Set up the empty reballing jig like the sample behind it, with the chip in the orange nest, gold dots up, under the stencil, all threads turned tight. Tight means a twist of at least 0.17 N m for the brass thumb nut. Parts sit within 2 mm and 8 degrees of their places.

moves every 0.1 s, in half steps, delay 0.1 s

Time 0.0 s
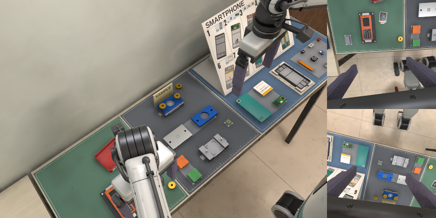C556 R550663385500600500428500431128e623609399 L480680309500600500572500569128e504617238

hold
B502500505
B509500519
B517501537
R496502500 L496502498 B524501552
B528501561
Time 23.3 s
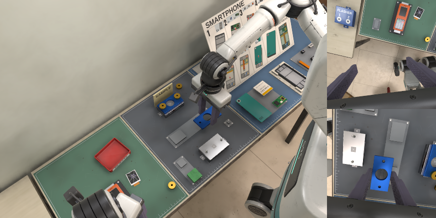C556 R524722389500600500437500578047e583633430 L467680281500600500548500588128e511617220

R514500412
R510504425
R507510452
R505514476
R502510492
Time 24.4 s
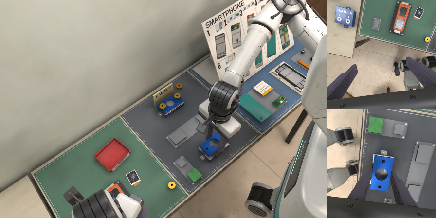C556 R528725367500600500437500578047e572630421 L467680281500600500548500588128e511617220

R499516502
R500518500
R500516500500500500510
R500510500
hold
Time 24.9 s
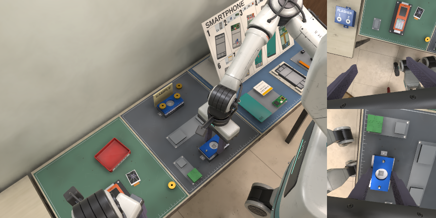C556 R528729367500600500437500578047e571632421 L467680281500600500548500588128e511617220

hold
hold
hold
R500488500 L496500494
R498472499500498500480 L488500488
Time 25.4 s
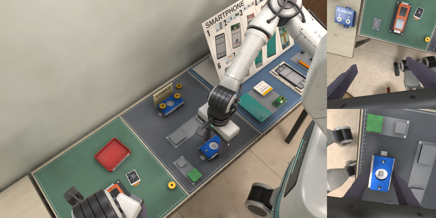C556 R528729367500600500437500578057e571632421 L467680281500600500548500588128e511617220

R491452491500490500500 L480500477
R480442482500478500500 L474500470
R458458463500452500500e468490465 L477500474
R437482446500426500500 L486500483
R427498438500416500500 L493502492
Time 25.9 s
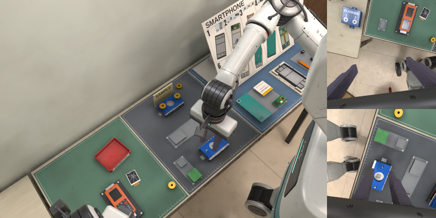C556 R521717361500600500418500558037e569628418 L462680275500600500548500588128e511619218

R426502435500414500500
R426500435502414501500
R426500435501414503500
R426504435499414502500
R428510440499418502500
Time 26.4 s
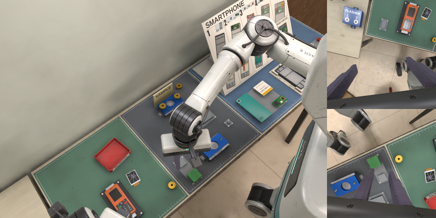C556 R501717343501600500402501481037e552637400 L461680274500600500548500588128e511619218

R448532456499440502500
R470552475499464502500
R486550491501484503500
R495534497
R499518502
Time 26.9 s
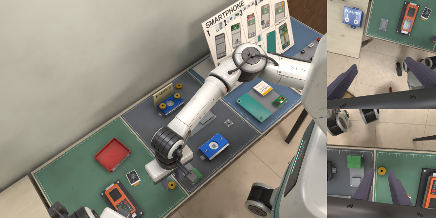C556 R491727334500600500417500444037e544648386 L461680274500600500548500588128e511619218

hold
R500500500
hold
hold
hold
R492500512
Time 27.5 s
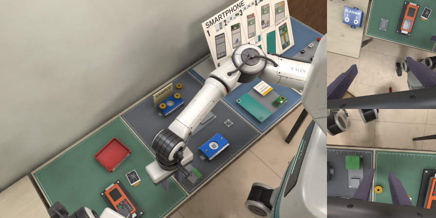C556 R491729334500600500417500444037e544649386 L461680274500600500548500588128e511619218

R485500524
R475500544
R468502556
R472512546
R483522527
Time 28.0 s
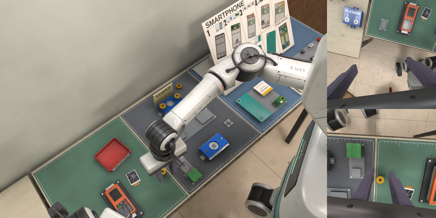C556 R486729343500600500417500444037e545650389 L461680274500600500548500588128e511619218

R492526512
R497524503
R497514501
R500506500
hold
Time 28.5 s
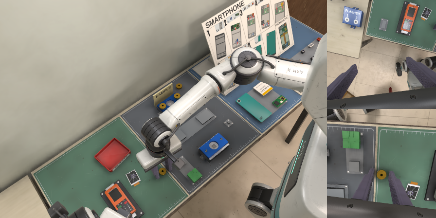C556 R483734346500600500417500444037e544654389 L461680274500600500548500588128e511619218

R500500500500500500463
hold
hold
hold
hold
hold
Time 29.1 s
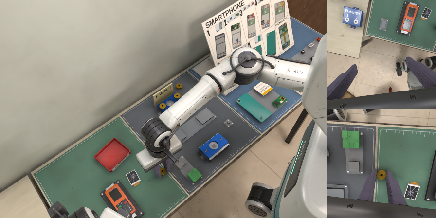C556 R483734346500600500417500444024e544654389 L461680274500600500548500588128e511619218

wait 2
R500488500
R500474500e503478499
R502452501500498500500
R506438501500492500500
R526442510500468500500
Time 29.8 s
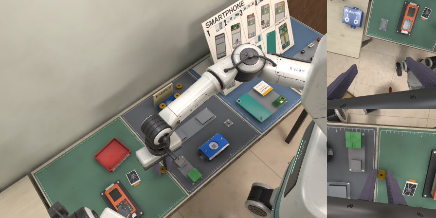C556 R484729346500600500417500444024e545650389 L461680274500600500548500588128e511619218

R550460521501442498500
R565480526499426497500
R570494526499420497500
R571500528501418498500
R571500528501418498500
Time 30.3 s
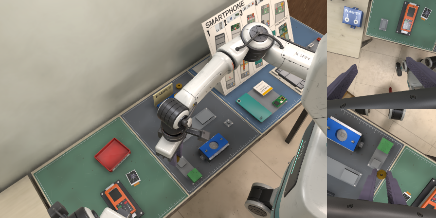C556 R497720352500600500457500410024e552644403 L461680274500600500548500588128e511619218

R571500527501418498500
R571502527501418498500e539496549
R567506527501420498500
R560510523501430498500
R537518515501454498500
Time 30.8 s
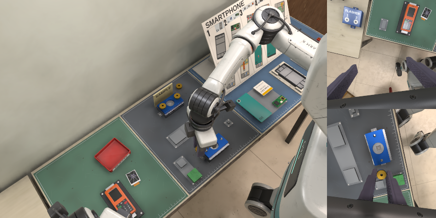C556 R517720360499600500539500408024e564644420 L461680274500600500548500588128e511619218

R517522506501480498500
R504516500
hold
R500500500500500500500
hold
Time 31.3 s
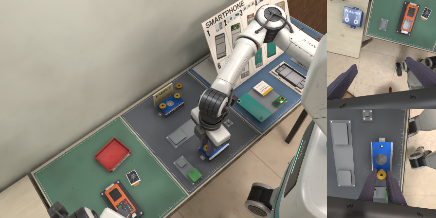C556 R521724361500600501552500415024e564646421 L461680274500600500548500588128e511619218

hold
R498504499
R498508499
R500510500
R500508500
hold
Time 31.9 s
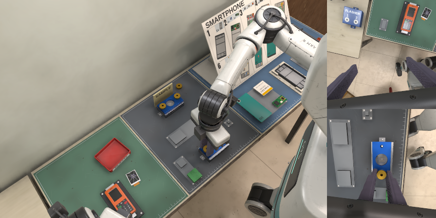C556 R521725361500600501552500415024e564647421 L461680274500600500548500588128e511619218

hold
R499502502500544500500
R499502502500588500500
R500502500500606500500e501488498
R500502500500606500500
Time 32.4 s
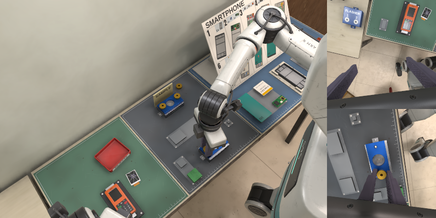C556 R521726361500600500523500403024e564646421 L461680274500600500548500588128e511619218

R500502500500606500500
R500502500499606502500e503488499
R500502500499606502500
R500502500500606500500
R500502500500606500500e502486496
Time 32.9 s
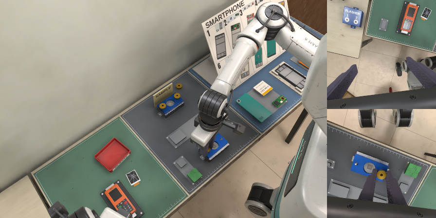C556 R521726361500600500431500428024e565643420 L461680274500600500548500588128e511619218

R500502500499606502500
R498502499499606502500
R498502499500606500500e500484496
R498502499499606502500
R498502499499606502500
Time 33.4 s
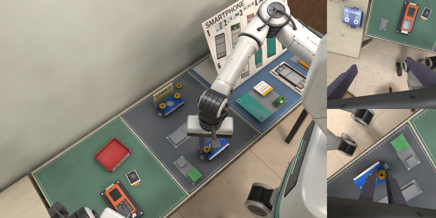C556 R521726362501600500402501519024e565639419 L461680274500600500548500588128e511619218

R498504499500606500500e500482491
R498504499500606500500
R498504499499606502500
R498504499499606502500
R498504499500606500500
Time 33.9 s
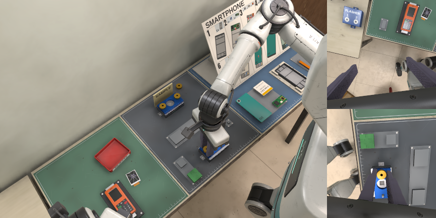C556 R521726361500600500463500593024e565635418 L461680274500600500548500588128e511619218

R497504501500606500500e500476487
R497504501500606500500
R497504501500606500500
R497504501500606500500
R497504501502606501500
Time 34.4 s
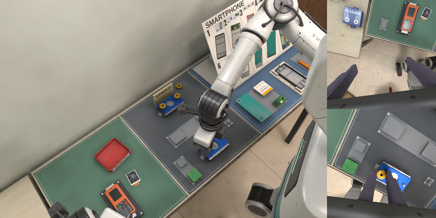C556 R521726361500600500558500582024e565629414 L461680274500600500548500588128e511619218

R497504501502606501500
R497504501500606500500e501472478
R499504502500606500500
R499504502500600500510
R499504502500562500508
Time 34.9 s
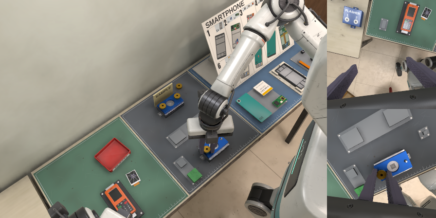C556 R521726361500600500600500496024e566622410 L461680274500600500548500588128e511619218

R499504502502522501500
hold
R500500500500500500500
hold
hold
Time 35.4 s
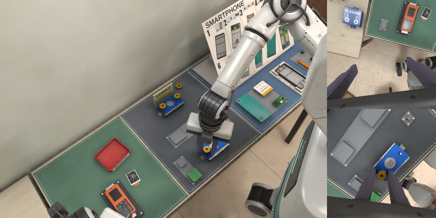C556 R521726361500600500595500468032e566620408 L461680274500600500548500588128e511619218

hold
hold
R500500500500454500500
R500500500500410500500
R500500500500394500500 L500500500
R500500500500394500500
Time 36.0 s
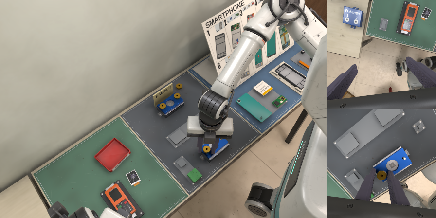C556 R521726361500600500600500501032e566623410 L461680274500600500548500588128e511619218

R500500500500394500500
R500500500500394500500
R500500500500392500500
R500500500500392500500e498516508
R500500500500394500500
